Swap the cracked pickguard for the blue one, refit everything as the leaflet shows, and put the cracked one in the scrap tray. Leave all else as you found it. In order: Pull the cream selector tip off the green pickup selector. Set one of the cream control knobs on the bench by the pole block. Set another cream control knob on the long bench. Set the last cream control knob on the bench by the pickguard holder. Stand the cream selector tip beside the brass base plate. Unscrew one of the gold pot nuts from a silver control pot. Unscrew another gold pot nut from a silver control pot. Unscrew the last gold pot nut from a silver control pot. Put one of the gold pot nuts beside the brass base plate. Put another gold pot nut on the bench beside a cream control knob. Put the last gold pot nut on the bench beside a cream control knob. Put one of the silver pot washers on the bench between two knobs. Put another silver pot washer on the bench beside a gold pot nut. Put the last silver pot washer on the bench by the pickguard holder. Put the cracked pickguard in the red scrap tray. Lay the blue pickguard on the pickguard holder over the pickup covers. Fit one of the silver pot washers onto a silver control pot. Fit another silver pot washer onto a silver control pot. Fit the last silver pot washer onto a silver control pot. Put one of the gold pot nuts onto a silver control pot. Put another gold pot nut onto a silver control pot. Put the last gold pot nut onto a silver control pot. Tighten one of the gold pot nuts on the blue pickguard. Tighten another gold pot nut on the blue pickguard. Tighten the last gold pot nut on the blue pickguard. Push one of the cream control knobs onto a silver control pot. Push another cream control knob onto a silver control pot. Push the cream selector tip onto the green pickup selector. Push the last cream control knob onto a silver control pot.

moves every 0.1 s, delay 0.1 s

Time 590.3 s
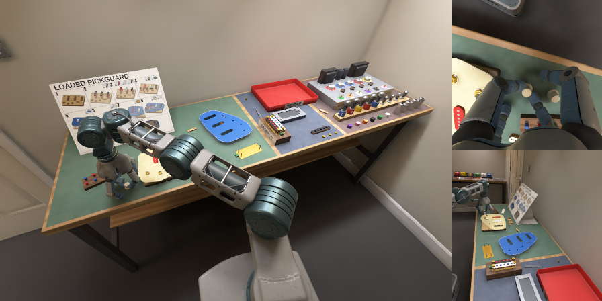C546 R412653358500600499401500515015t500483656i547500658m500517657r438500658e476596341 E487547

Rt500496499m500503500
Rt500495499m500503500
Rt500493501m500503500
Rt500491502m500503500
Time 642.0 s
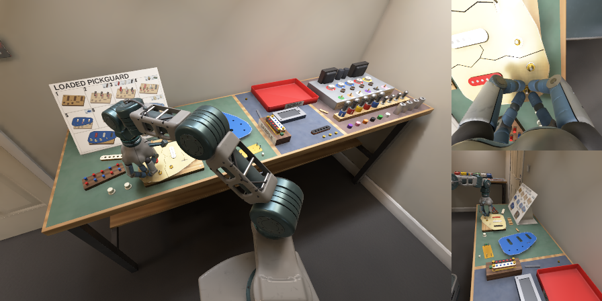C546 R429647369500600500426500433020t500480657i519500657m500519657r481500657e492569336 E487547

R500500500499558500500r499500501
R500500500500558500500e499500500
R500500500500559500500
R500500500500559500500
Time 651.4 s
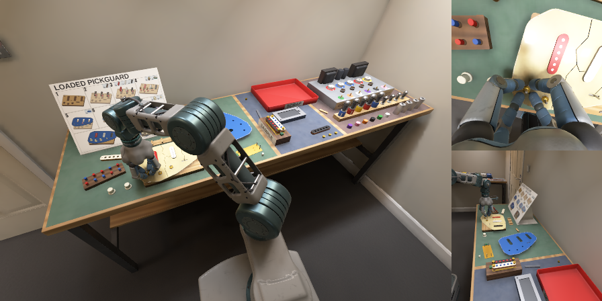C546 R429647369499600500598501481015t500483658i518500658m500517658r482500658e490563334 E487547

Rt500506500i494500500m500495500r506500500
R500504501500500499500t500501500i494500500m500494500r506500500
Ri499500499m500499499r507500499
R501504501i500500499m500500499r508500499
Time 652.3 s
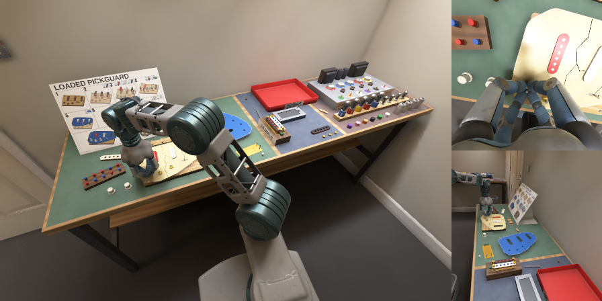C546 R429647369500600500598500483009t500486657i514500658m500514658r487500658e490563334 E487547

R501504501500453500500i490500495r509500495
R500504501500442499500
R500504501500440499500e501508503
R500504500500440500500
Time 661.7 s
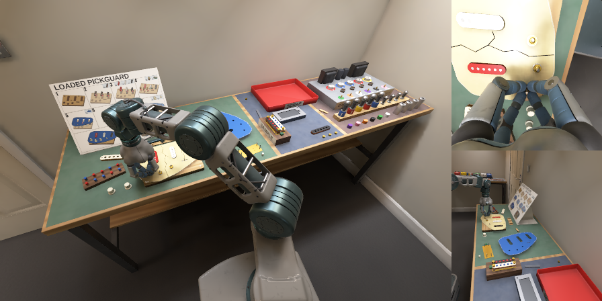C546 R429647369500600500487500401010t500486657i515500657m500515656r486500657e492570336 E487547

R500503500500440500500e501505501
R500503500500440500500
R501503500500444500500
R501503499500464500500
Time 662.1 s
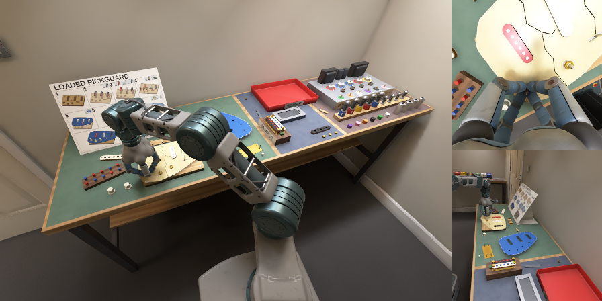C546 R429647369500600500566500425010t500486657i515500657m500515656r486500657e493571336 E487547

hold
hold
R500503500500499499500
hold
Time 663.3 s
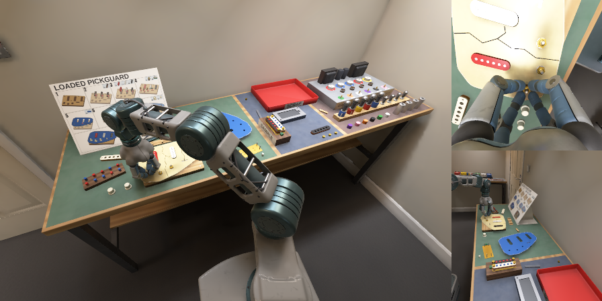C546 R429647369500600500461500408016t500483657i518500657m500518657r482500657e493569336 E487547

R500500500500559500500m500501500r498500500
R500500500499559500500t500498500i501500500m500501500e500500501
R500500500500559500500t500499501m500502501
R500500500500558500500t500499501i501500501
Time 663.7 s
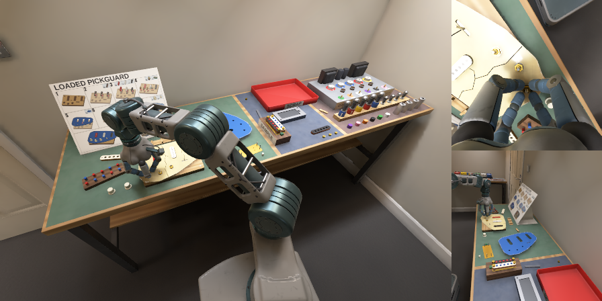C546 R429646369500600500404500472019t500481657i519500657m500519657r481500657e492568335 E487547

R499500500500558500500
R501500501500559500500
R500500500500559500500e501500500
R500500499500559500500
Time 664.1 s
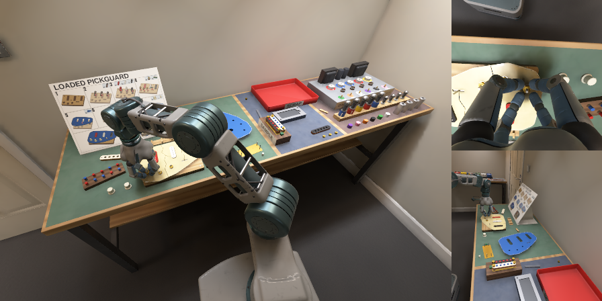C546 R429646369500600500412500547021t500480658i520500658m500520658r481500657e491567335 E487547

R501500500500559500500
R500500500500559501500
R500500500500559501500
R500499501500558500500
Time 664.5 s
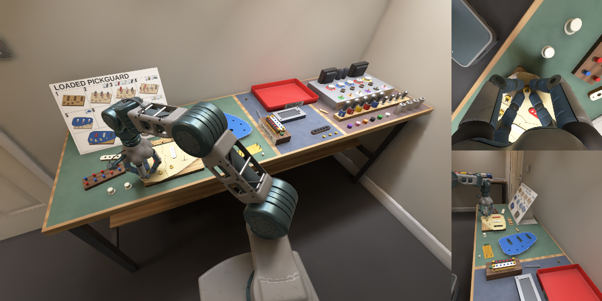C546 R429647369500600500480500598021t500480658i520500658m500520658r481500657e491566335 E487547

R500500500500558500500
R500500500500559500500e500500500
R501500500500559500500
R501500500500559500500
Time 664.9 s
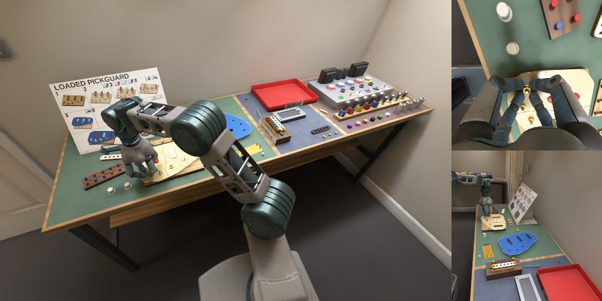C546 R429646369500600500571500570021t500480658i520500658m500520658r481500657e491565335 E487547

R500500499500559500500
R500501500500559500500
R500503501500555500500
R500503500500534500500
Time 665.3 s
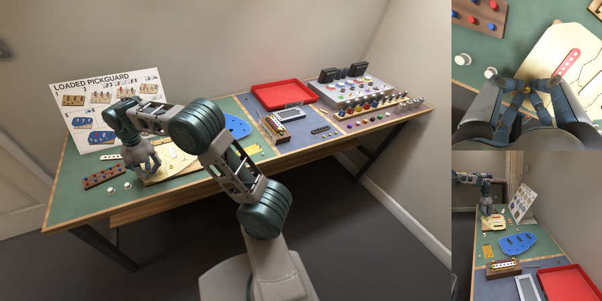C546 R429647369500600500600500491020t500480658i519500657m500520657r481500657e490563334 E487547

R501503500500512500500i501500500
hold
Ri502500500
Rt500505500i496500500m500496500r504500500
hold
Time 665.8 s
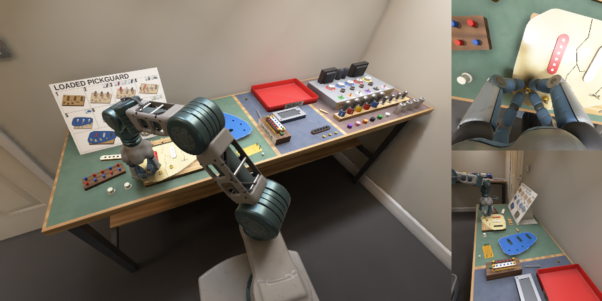C546 R429647369500600500598500480020t500481657i520500657m500519657r481500657e490563334 E487547

Rt500505500m500495500r504500500
Rt500505500i495500500m500495500r504500500
Rt500500499i501500500m500495500r499500500
Rt500503498i496500498m500496498r504500498
R500503500t500506496i492500495m500493495r509500495
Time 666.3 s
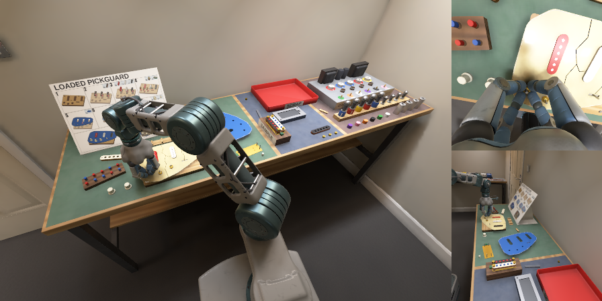C546 R429647369500600500598501480011t500485658i516500658m500515658r484500658e490563334 E487547

Ri491500495r510500495
R500502500500495500500i492500496m500493496
R500502500500475500500
R500502500500453500500t500505498
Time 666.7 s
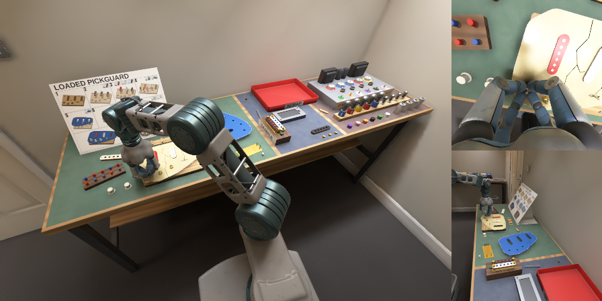C546 R429647369500600500599500487009t500486657i515500656m500514656r485500657e490563334 E487547

R501502500500442500500r508500497e504506503
R501502500500440500500
R501502500500440499500i495500498r507500497
R501503500500440499500
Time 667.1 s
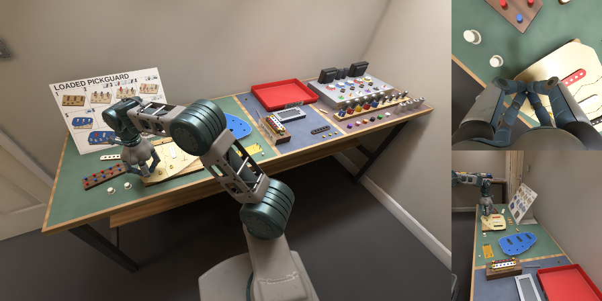C546 R429647369500600500576500565009t500486657i514500656m500513656r485500657e490565335 E487547

R501503500500440500500i496500498m500496498r506500497
R501504500500440500500
R501505500500439499500
R501505501500439499500e501506502
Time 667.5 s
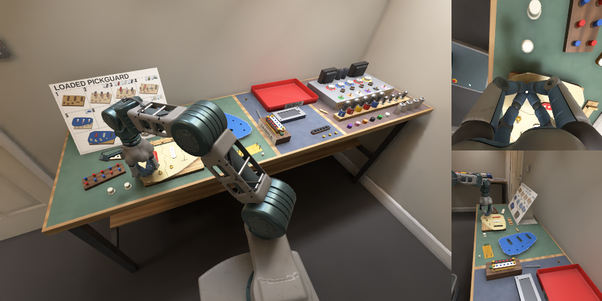C546 R429646369499600501498499600006t500487656i512500655m500512655r488500656e491565335 E487547

R501505501500440499500e501509503
R501505501500440499500
R500505501500440499500i498499499r502499499
R500505500499440499500
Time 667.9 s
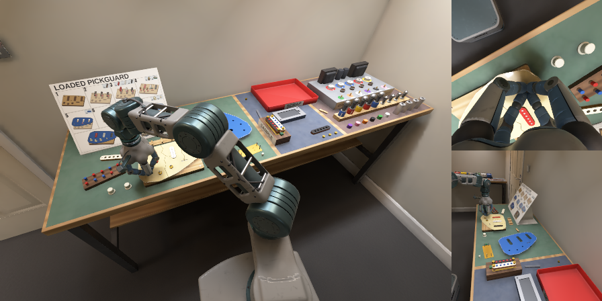C546 R429646369500600501421499562003t500489655i512500655m500511655r489500655e492567336 E487547

R500505500499440499500i496500499m500497499r502500499
R501505500500440500500i496500498m500496498r503500498
R501506500500440500500
R501506500500440499500
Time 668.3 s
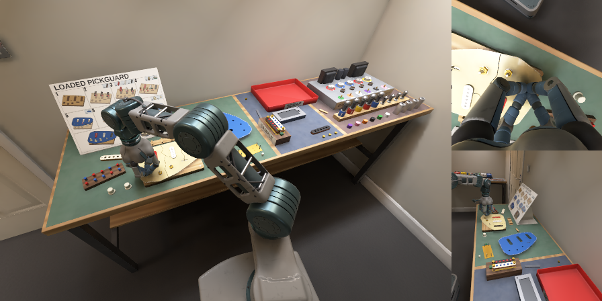C546 R429646369499600500402499479002t500490655i511500655m500511654r490500654e492568336 E487547

R501506500500439499500e501507501
R501506500500439500500
R501506500500440500500
R500506500500440499500i498500500
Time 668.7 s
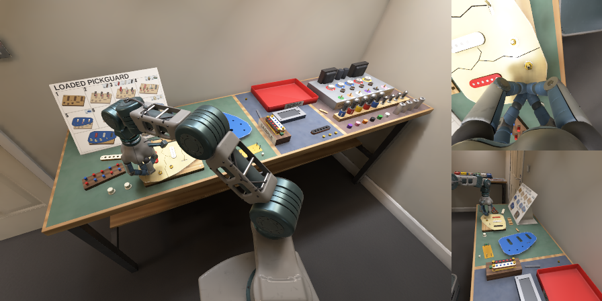C546 R429646369499600500455500411002t500490655i510500654m500511654r490500654e492569336 E487547

R501506500500440499500m500497499r503500499
R501506500500440499500i497500499m500498500
R501506500500440500500
R501506500500443500500e500506502
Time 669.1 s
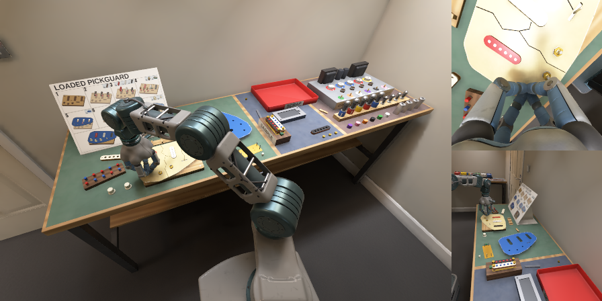C546 R429646369500600500540500408002t500490655i510500654m500511655r490500654e492570336 E487547

R501506500500464499500t500502499m500496498
R501506500500486499500
hold
hold
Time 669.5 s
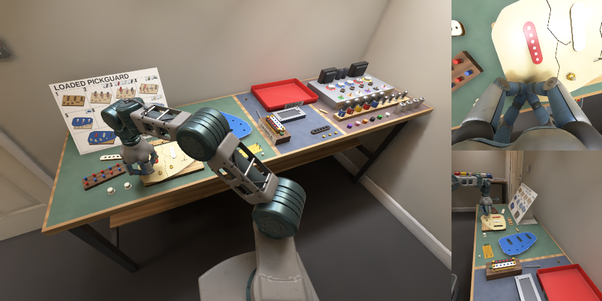C546 R429646369500600500574500433000t500490655i510500654m500509654r489500654e493571336 E487547

R501504500500524500500t500501500i498500499m500499500r503500499
R500502500500549500500t500500501i499500500r501500500
R500502500499558500500t500498500i501500500m500501500r499500500
R500503500499559500500t500497500i503500500m500503500r497500500
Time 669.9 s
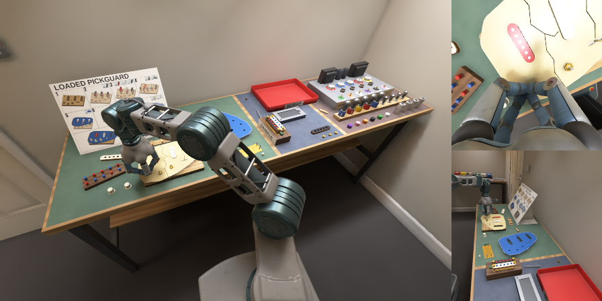C546 R429646369499600500537501407002t500489655i510500655m500510655r489500655e493569336 E487547

R501503500500559499500i503500500e499500499
R500502500500559499500t500498500i503500500
R500501500500559500500r498500500
R500501500500558500500t500499500
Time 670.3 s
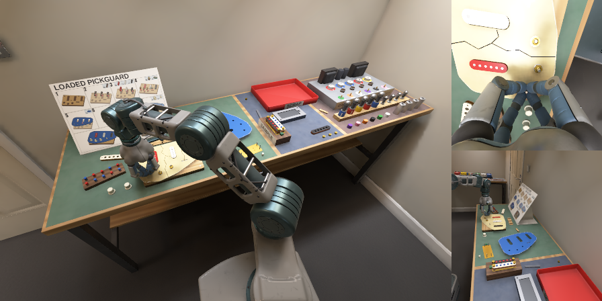C546 R429646369500600500451500413007t500487655i513500655m500513654r486500655e492569336 E487547

R500501500500558500500
R500501500500559500500m500500499
R500500500500559500500r501500500e500500500
R501500501500559500500
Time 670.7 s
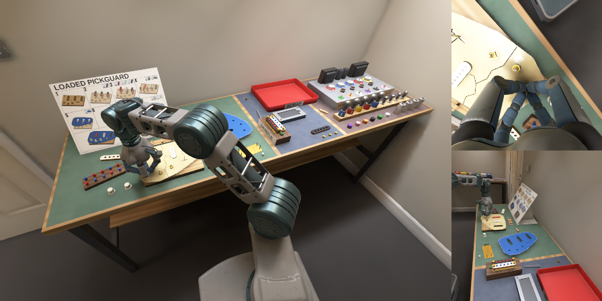C546 R429646369500600500402500482009t500486655i514500655m500513654r485500655e492568335 E487547

R501500501500559501500
R500500500500559501500
R500500500499559500500i499500500
R500501500499559500500
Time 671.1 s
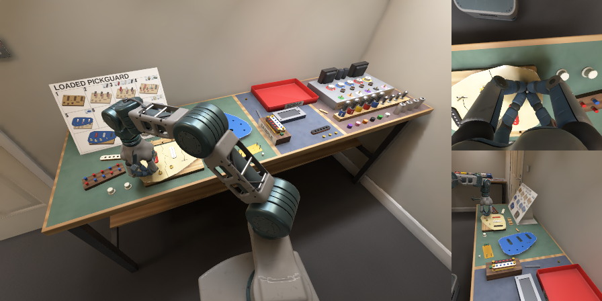C546 R429646369500600500424500565008t500486655i514500655m500513653r486500655e491566335 E487547

R500500500500558500500e500500500
R500500500500558500500m500500501
R500501500500559500500
R500500500500559500500
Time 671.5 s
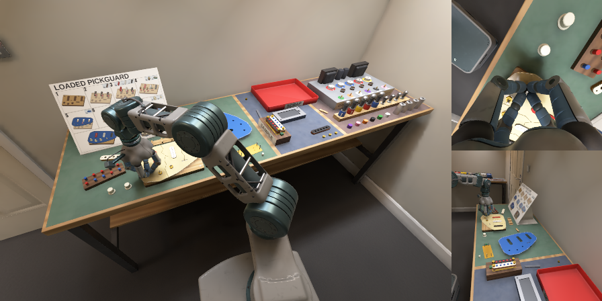C546 R429646369500600500502500600008t500486655i514500655m500513654r486500655e491566335 E487547

R500500500500559500500m500499500
R500501500500559500500
R500500500500559500500e500498499
R500500500500559500500
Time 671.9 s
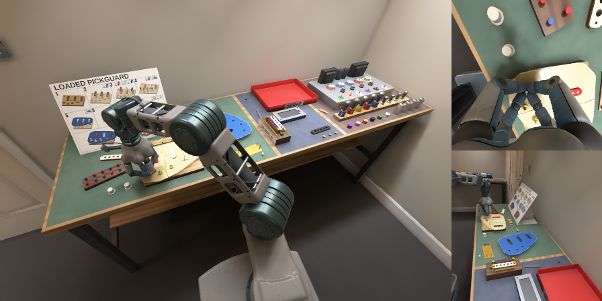C546 R429646369500600500579500561008t500486655i514500655m500513654r486500655e490564335 E487547

R501503500500559500500
R500504500500554500500
R500503500500534500500m500499499
Rt500501499
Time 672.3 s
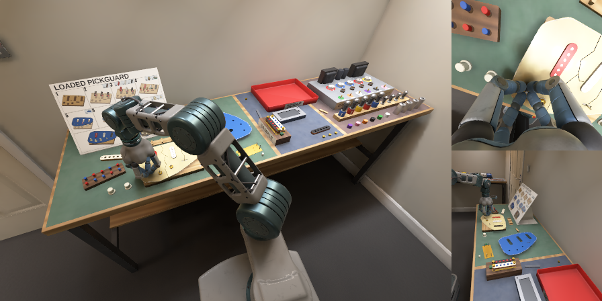C546 R429647369500600500599500485009t500485655i514500655m500513654r485500655e490563334 E487547

Rr501500499
hold
Rt500496502i504500502m500505503r497500502
R500503500500500500500t500499501i499500500m500501501r501500500
R500502500500496500500t500501500i497500499m500499500r503500499
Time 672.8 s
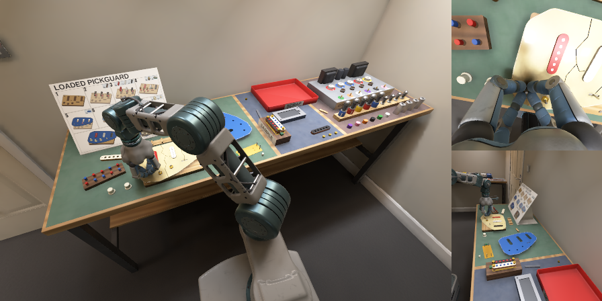C546 R429647369500600500598500480013t500483656i515500656m500516655r484500656e490563334 E487547

R500501500500475500500m500496498r505500498
R500501500500453500500t500503499i495500498m500495498r506500498e502506503
R500501500500443500500r505500498
R500501500500440500500
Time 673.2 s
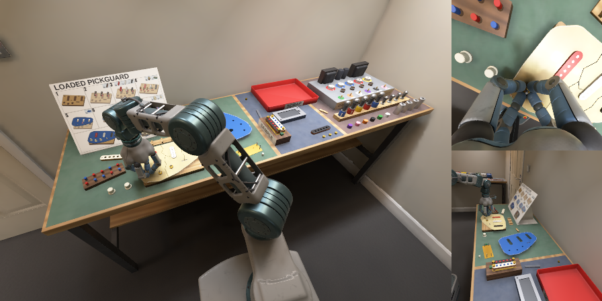C546 R429647369500600500593500536011t500484656i514500655m500515655r485500656e490564335 E487547

R500501500500440500500
R500501500500440500500
R500501500500440500500
R500501500500440500500
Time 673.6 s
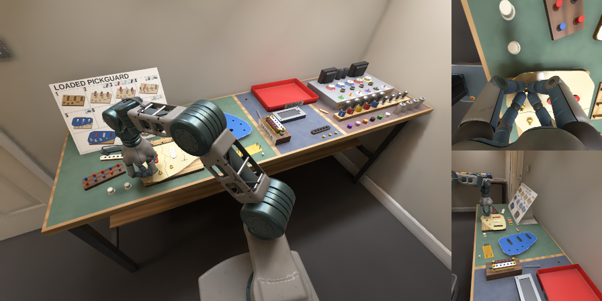C546 R429647369500600500541500591011t500484656i514500655m500515655r485500656e491565335 E487547

R500501500500441500500
R500501500500441500500e502506502
R500501500500440500500
R501501500500440500500
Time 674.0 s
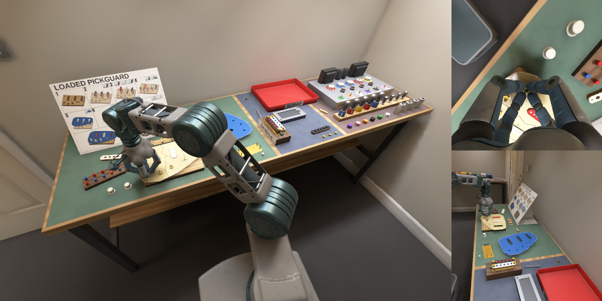C546 R429647369500600500446500584011t500484656i514500655m500515655r485500656e491567336 E487547

R500501500500440500500
R500501500500441500500
R500501500500441500500
R500501500501441500500
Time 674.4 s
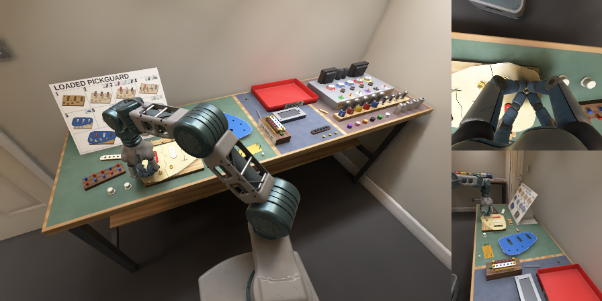C546 R429647369500600500401500511011t500484656i514500655m500515655r485500656e492568336 E487547

R500501500501441500500e501505500
R500501500500441500500
R500501500500441500500
R500501500500440500500
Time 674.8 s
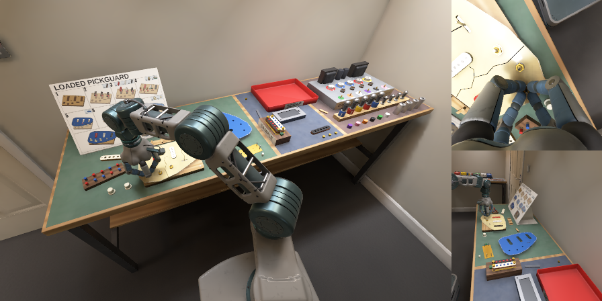C546 R429647369500600500428500430011t500485656i514500655m500515655r485500656e492569336 E487547

R500501500500440500500
R500501500500441500500
R500501500501441500500e502505499
R500501500501441500500
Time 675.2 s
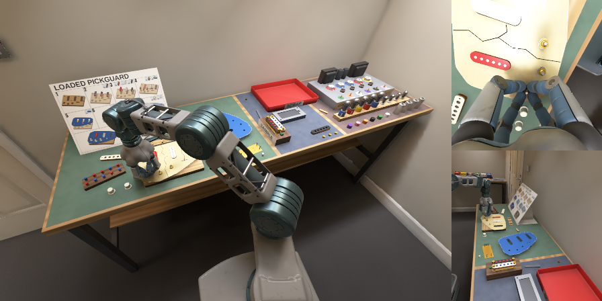C546 R429647369500600500509500400011t500485656i514500655m500515655r485500656e493570336 E487547

R500501500500441500500
R500501500500444500500
R500501500500465500500
hold
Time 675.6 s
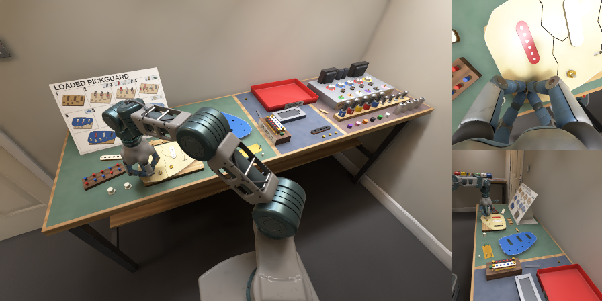C546 R429647369500600500574500433011t500484656i514500655m500515655r485500656e493571336 E487547

hold
R500501500500500500500
hold
hold
R500500500t500502499i497500498m500497498r504500498
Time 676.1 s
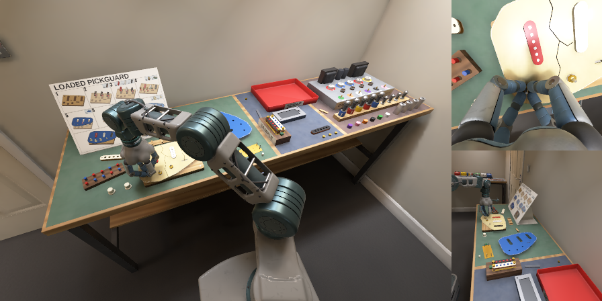C546 R429647369500600500575500434011t500484656i514500655m500515655r485500656e493571336 E487547

R500499500t500501500i499500500m500499500r501500500
R500497500t500499500i501500500m500501500r499500500
R500496500t500497500i503500500m500503500r497500500
R500494500t500496500i504500500m500504500r496500500
R500493500500504500500i504500500
